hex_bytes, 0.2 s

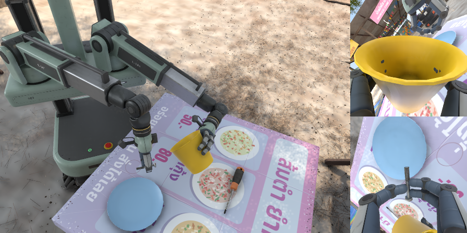R -83 715 461, 8 95 -29, -25 30 92, 2, tips 0 -11 129, 12 8 130, -12 8 130. L 80 694 514, -50 5 -86, -51 79 34, 103, tips 0 62 145, 12 -59 146, -12 -56 147. Camera 1278, 1 70 71, 100 -2 0

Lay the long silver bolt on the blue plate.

87177F87D7878049A6FFF80080080080080080080080080082485D64383078A6464DC800800800800800800800800800
